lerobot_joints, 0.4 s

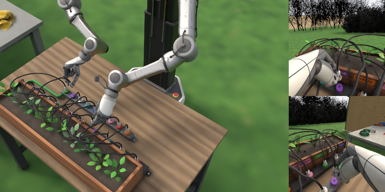R joints 51 19 -79 85 8 -91 153, 691 -14 137, 44 26 -86, 51 -86 1, 0, tips 17 40 133, 18 63 135, 7 48 68, -11 47 60. L joints 47 43 -74 77 5 -47 132, 793 240 134, 39 -35 -85, -77 -64 -9, 0, tips 17 -39 134, 17 -62 135, 7 -49 68, -11 -46 60. Torso joints 866. Base. Camera 1334 932 1340, -52 -38 -77, -61 79 2
{"right_j1.pos": 51.1, "right_j2.pos": 18.8, "right_j3.pos": -79.3, "right_j4.pos": 84.9, "right_j5.pos": 8.1, "right_j6.pos": -90.6, "right_j7.pos": 152.6, "right_grip.pos": 0, "right_thumb_x.pos": 16.9, "right_thumb_y.pos": 39.7, "right_thumb_z.pos": 132.8, "right_index_x.pos": 18.3, "right_index_y.pos": 62.6, "right_index_z.pos": 135.2, "right_middle_x.pos": 7.3, "right_middle_y.pos": 48.4, "right_middle_z.pos": 67.5, "right_ring_x.pos": -10.8, "right_ring_y.pos": 47.1, "right_ring_z.pos": 60.0, "left_j1.pos": 47.1, "left_j2.pos": 42.9, "left_j3.pos": -74.2, "left_j4.pos": 77.4, "left_j5.pos": 5.4, "left_j6.pos": -46.9, "left_j7.pos": 131.9, "left_grip.pos": 0, "left_thumb_x.pos": 16.8, "left_thumb_y.pos": -39.4, "left_thumb_z.pos": 133.6, "left_index_x.pos": 17.2, "left_index_y.pos": -62.5, "left_index_z.pos": 134.9, "left_middle_x.pos": 7.3, "left_middle_y.pos": -49.1, "left_middle_z.pos": 67.6, "left_ring_x.pos": -10.8, "left_ring_y.pos": -46.4, "left_ring_z.pos": 60.0, "t1.pos": 866.3, "forward.pos": 0.0, "left.pos": 0.0, "turn_left.pos": 0.0}

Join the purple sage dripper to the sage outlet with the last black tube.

{"right_j1.pos": 50.6, "right_j2.pos": 18.2, "right_j3.pos": -79.8, "right_j4.pos": 83.3, "right_j5.pos": 6.8, "right_j6.pos": -89.8, "right_j7.pos": 153.6, "right_grip.pos": 0, "right_thumb_x.pos": 9.9, "right_thumb_y.pos": 57.6, "right_thumb_z.pos": 125.8, "right_index_x.pos": 21.4, "right_index_y.pos": 42.6, "right_index_z.pos": 127.2, "right_middle_x.pos": 7.3, "right_middle_y.pos": 49.4, "right_middle_z.pos": 66.5, "right_ring_x.pos": -10.8, "right_ring_y.pos": 47.2, "right_ring_z.pos": 59.0, "left_j1.pos": 45.8, "left_j2.pos": 41.6, "left_j3.pos": -73.5, "left_j4.pos": 75.5, "left_j5.pos": 2.1, "left_j6.pos": -46.6, "left_j7.pos": 133.4, "left_grip.pos": 0, "left_thumb_x.pos": 21.8, "left_thumb_y.pos": -78.5, "left_thumb_z.pos": 113.5, "left_index_x.pos": 25.1, "left_index_y.pos": -24.5, "left_index_z.pos": 112.9, "left_middle_x.pos": 7.2, "left_middle_y.pos": -49.1, "left_middle_z.pos": 67.7, "left_ring_x.pos": -10.8, "left_ring_y.pos": -46.4, "left_ring_z.pos": 60.1, "t1.pos": 866.4, "forward.pos": 0.0, "left.pos": 0.2, "turn_left.pos": 0.0}
